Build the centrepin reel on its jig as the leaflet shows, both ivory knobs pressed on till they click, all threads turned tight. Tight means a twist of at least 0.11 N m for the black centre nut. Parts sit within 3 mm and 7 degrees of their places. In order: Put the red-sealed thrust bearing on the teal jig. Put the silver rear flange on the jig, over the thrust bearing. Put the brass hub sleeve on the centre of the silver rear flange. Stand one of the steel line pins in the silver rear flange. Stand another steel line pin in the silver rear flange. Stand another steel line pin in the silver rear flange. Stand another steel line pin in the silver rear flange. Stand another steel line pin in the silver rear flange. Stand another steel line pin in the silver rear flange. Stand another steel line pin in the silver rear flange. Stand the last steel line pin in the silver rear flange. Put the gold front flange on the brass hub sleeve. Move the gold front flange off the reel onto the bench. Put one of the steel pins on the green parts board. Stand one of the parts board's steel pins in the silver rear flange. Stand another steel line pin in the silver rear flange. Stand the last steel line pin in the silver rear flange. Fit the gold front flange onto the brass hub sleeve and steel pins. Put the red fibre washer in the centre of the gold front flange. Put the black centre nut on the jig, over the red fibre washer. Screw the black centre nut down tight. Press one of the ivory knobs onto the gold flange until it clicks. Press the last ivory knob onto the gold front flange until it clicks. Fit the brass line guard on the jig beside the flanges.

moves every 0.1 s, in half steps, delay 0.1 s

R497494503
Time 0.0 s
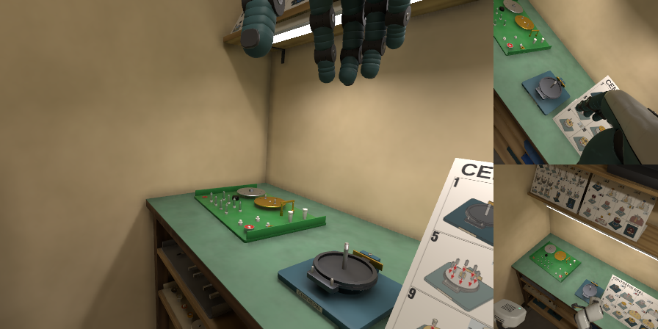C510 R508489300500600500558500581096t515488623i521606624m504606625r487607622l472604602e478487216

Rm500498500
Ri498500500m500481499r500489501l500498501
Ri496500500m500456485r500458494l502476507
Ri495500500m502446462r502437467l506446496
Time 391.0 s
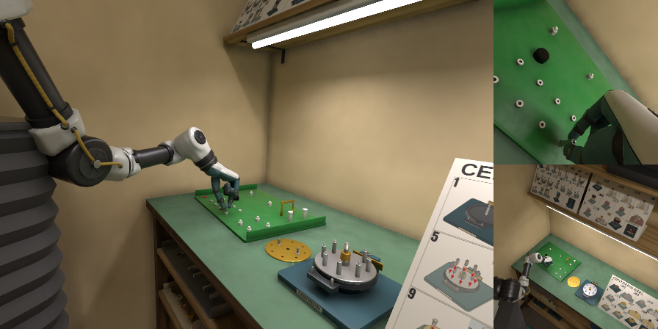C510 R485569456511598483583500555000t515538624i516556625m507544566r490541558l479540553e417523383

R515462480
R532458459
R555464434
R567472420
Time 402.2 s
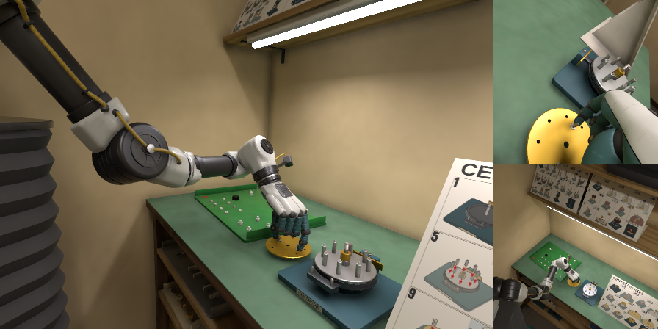C510 R526570404500600500567500425039t515509624i515582625m506544564r490541557l478540552e449518368

R522412458500506500500m500501498r499501499l500501499
R534418439500508500500
R544424423498510500500
R547432417498510500500r500502499
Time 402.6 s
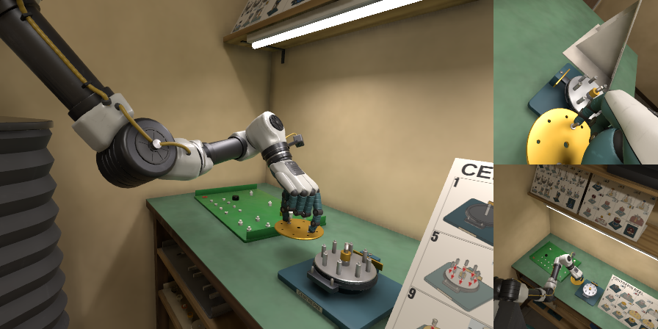C510 R533554394500600500563500422040t515509624i515582625m506545562r490542556l478541551e457515358

R548436414500510500500
R548438414500510500500
R545446419500508500500
R540462426500508500500
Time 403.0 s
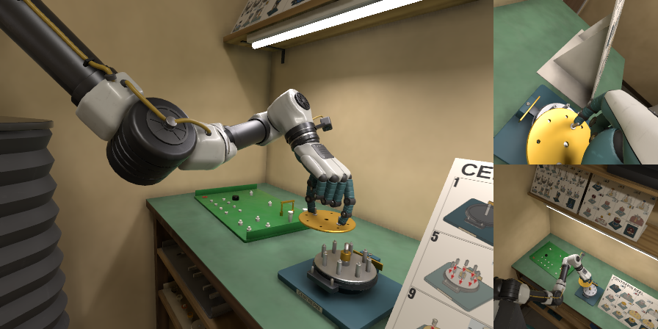C510 R542543377500600500558500418040t515509624i515582625m506545562r490543556l478541551e467507344

R529498445500506500500
R516530469
R504542487
R500530498
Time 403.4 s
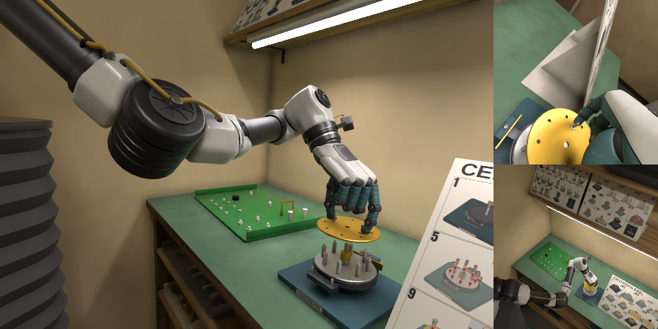C510 R547547369500600500556500417040t515509624i515582625m506545562r490543556l478541551e469505339

R498516500
R498506500
hold
hold
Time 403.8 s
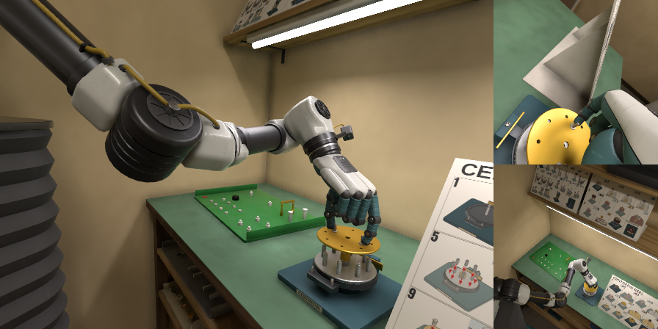C510 R547550369500600500556500417040t515509624i515582625m506545562r490543556l478541551e468506340

hold
R496498501500504500500
R496500501
R496502501500504500500
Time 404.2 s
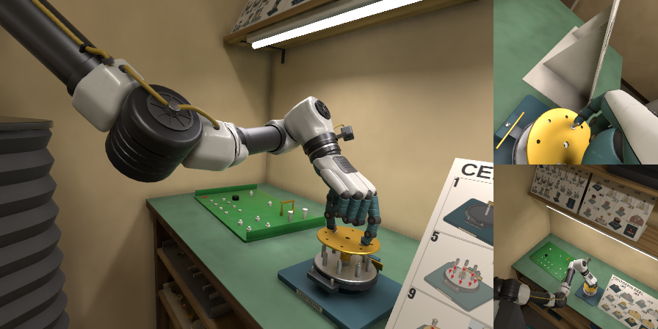C510 R547550370500600500554500416040t515509624i515582625m506545562r490543556l478541551e468506341

hold
hold
hold
R498498500
R498500498500498500500
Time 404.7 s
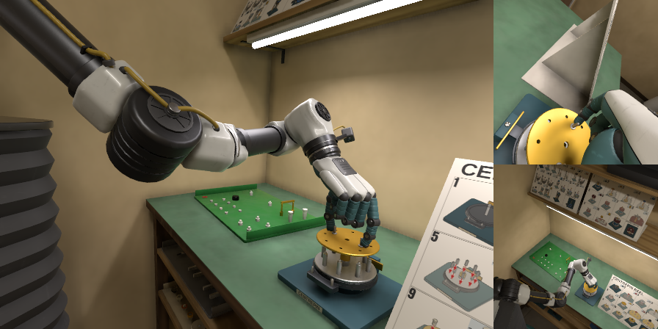C510 R547551370500600500554500416040t515509624i515582625m506545562r490543556l478541551e468506341

hold
R498498498
R498498500
R496500501
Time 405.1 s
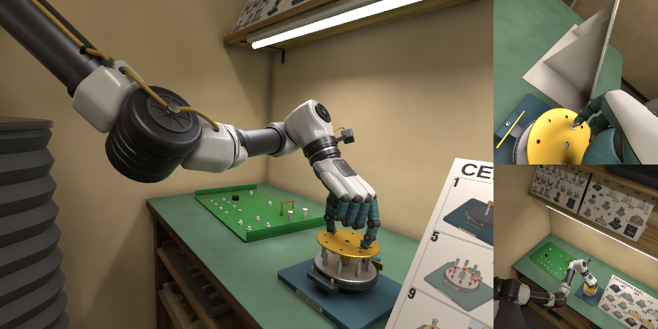C510 R547552369500600500554500416040t515509624i515582625m506545562r490543556l478541551e468506341

hold
hold
R498496500
hold
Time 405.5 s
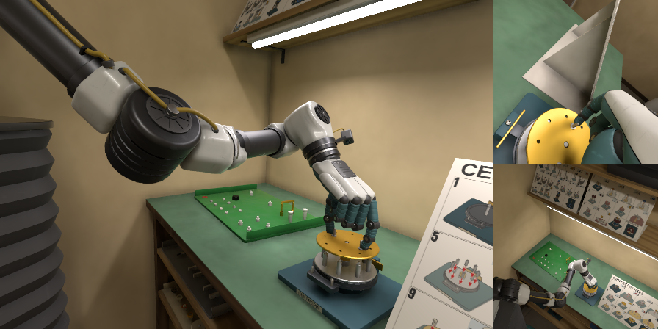C510 R547552369500600500554500416040t515509624i515582625m506545562r490543556l478541551e468507341

hold
hold
R498500500
R498502500
R498504500
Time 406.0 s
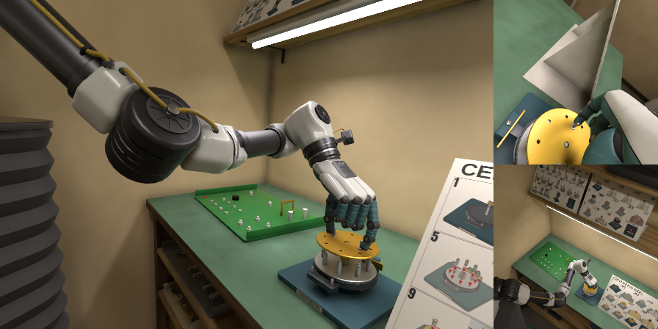C510 R547552370500600500554500416040t515509624i515582625m506545562r490543556l478541551e467507341

R498504500
R498504498
R498502498
hold
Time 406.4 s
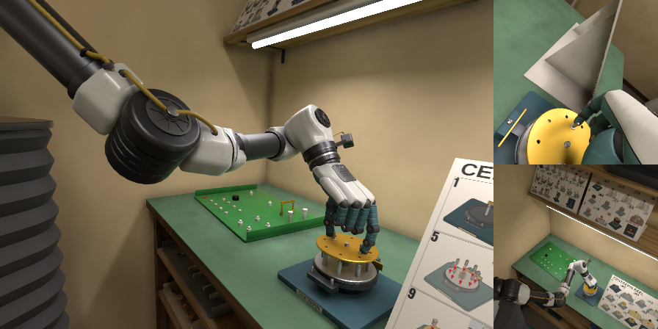C510 R547554369500600500554500416040t515509624i515582625m506545562r490543556l478541551e467507342

hold
R496496501
hold
hold
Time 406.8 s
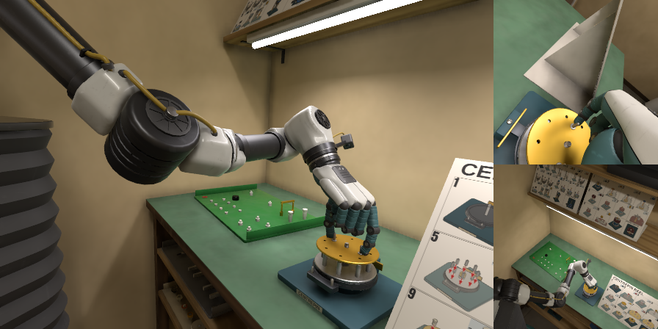C510 R547554369500600500554500416040t515509624i515582625m506545562r490543556l478541551e467507342

R498498500
hold
R498500500
R496500501
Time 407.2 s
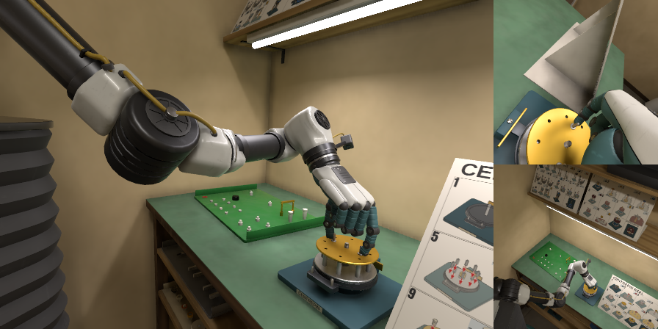C510 R547555369500600500554500416040t515509624i515582625m506545562r490543556l478541551e467507342

hold
hold
R498496500
hold
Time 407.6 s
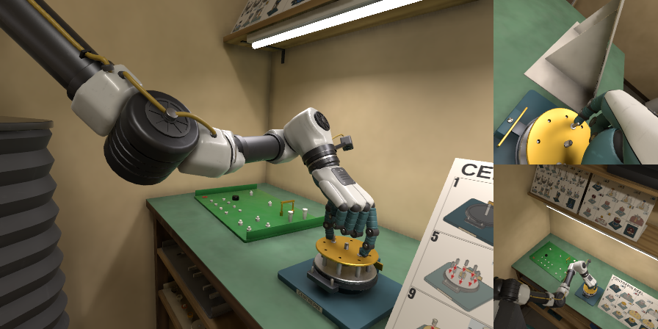C510 R547555369500600500554500416040t515509624i515582625m506545562r490543556l478541551e467508342

hold
R498498500
hold
R498500500t501510500
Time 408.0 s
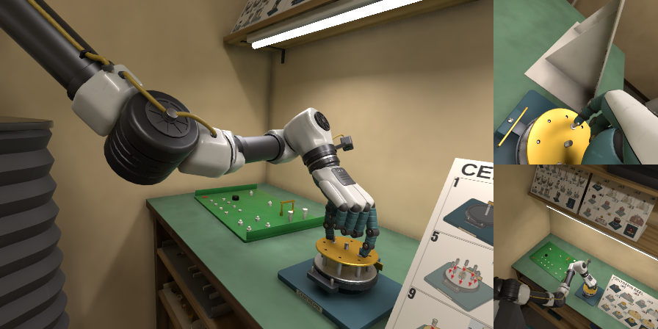C510 R547555369500600500554500416040t515509624i515582625m506545562r490543556l478541551e467508342

hold
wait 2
R498498500t501505500i500495500
Rt500499500i500499500
Rt500498500i500502500
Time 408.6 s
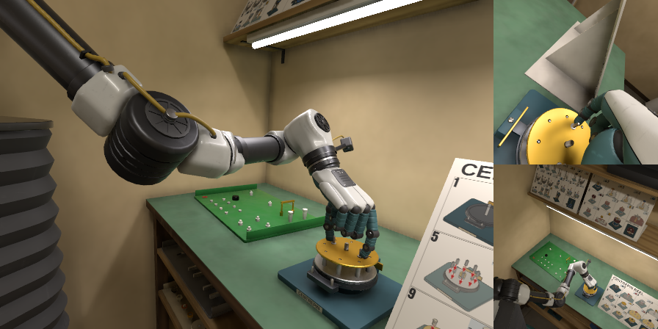C510 R547556369500600500554500416042t515508624i515583625m506545562r490543556l478541551e467508343

Rt500496500i500504500
Rt500494500i500507500m500499503r500499502l500499502
Rt500496500m500499506r500496504l501497503
Rt500499500r500499505l501498505
Rm500500506r500499503
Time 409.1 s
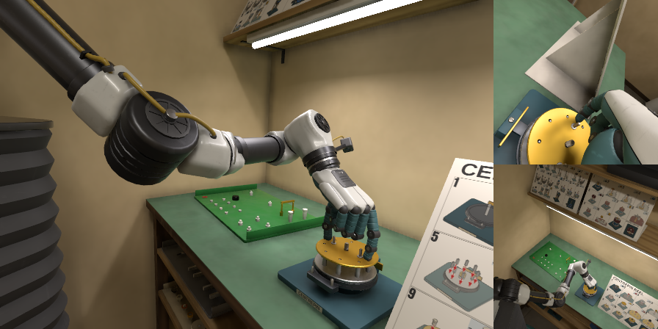C510 R547556370500600500554500416049t515503625i515590625m506544567r490540559l478539554e467508343

Rm500500506r500500502
Rr500500502l500500502
Rr500500502
Rr500500502l500500502
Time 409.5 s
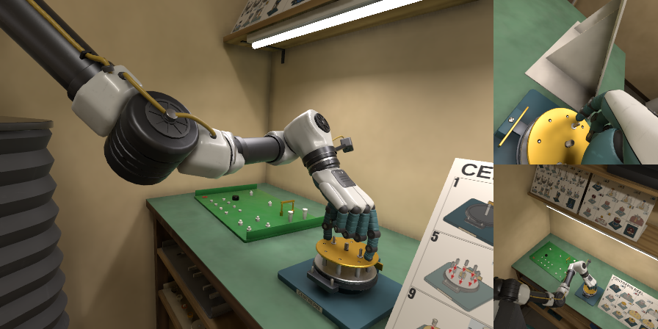C510 R547556370500600500554500416049t515503625i515590625m506544573r490541563l478539558e467508343

Rr500500502
R496494501m500499501r500500502l501500502
R496488501r500500502
R498478498
R498464498
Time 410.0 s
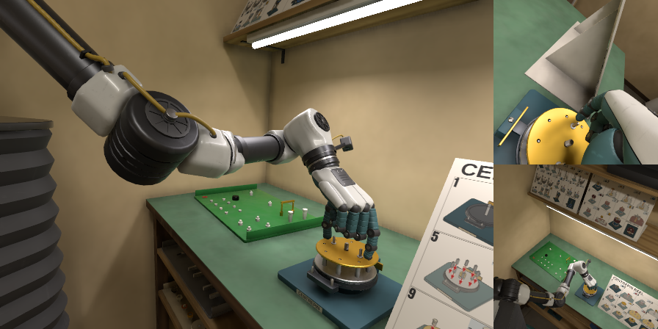C510 R547554370500600500554500416049t515503625i515590625m506543575r490541566l479539560e467507342

R498450498
R498442500
R496444501
R496454501
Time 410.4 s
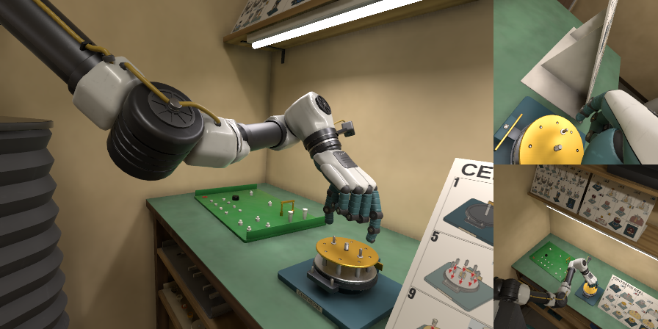C510 R547545370500600500554500416049t515503625i515590625m506543575r490541566l479539560e470504339

R498468500
R498482500
R498490500
hold
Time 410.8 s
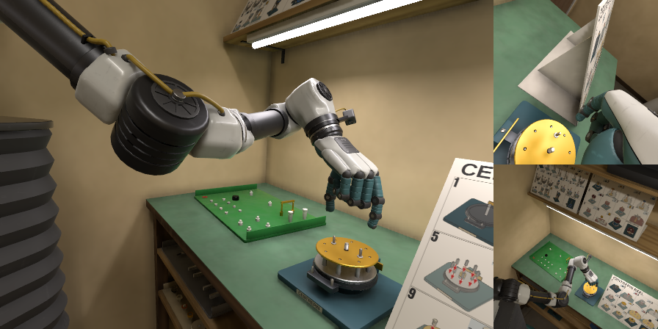C510 R547541370500600500554500416049t515503625i515590625m506543575r490541566l479539560e471503339

hold
Ri500501500
Rt500496500i500505500
Rt500491500i500510500
Rt500487499i500512499
Rt500489498i500509498
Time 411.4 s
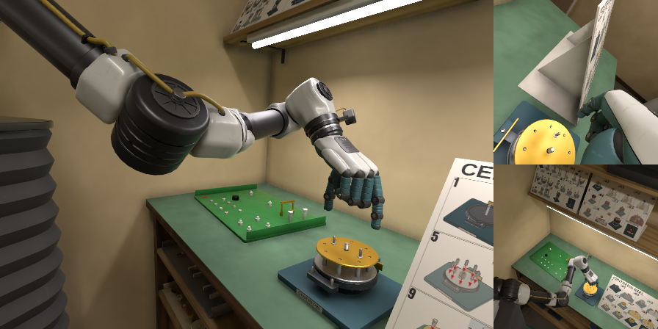C510 R547541370500600500554500416064t515494624i515601625m506543575r490541566l479539560e471503339

hold
hold
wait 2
B500500501
B503499511
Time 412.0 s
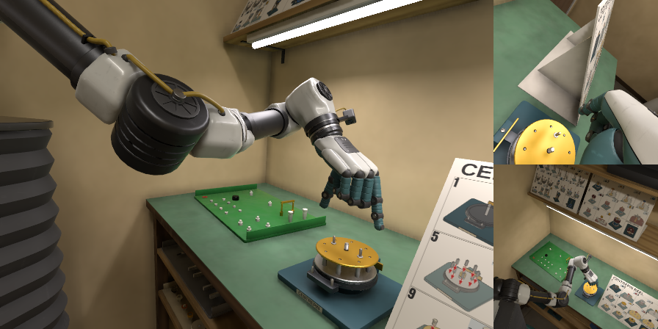C510 R547541370500600500554500416070t515488623i515603625m506543575r490541566l479539560e471503339

B506497525
B509496535
B508496532
B505498517
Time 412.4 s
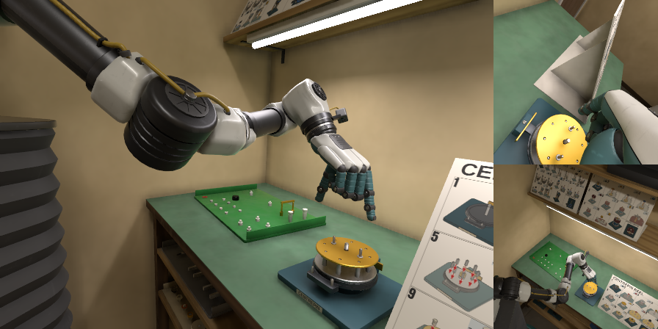C510 R548541384500600500560500420070t515488623i515603625m506543575r490541566l479539560e475503349

hold
hold
hold
hold
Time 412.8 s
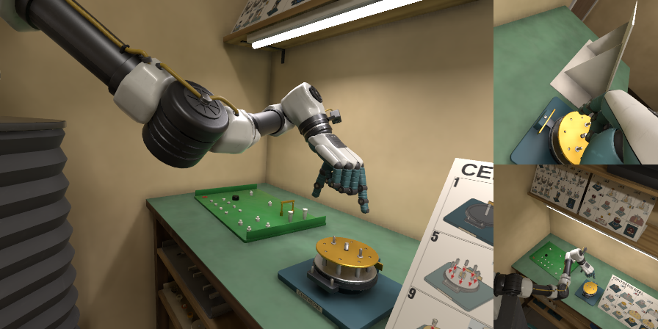C510 R548541388500600500562500421071t515488623i515603625m506543575r490541566l479539560e475503350

hold
hold
hold
hold
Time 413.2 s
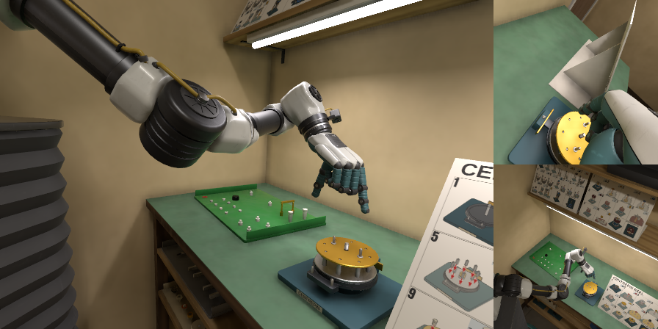C510 R548541388500600500562500421071t515488623i515603624m506543575r490541566l479539560e475503350

hold
hold
hold
hold
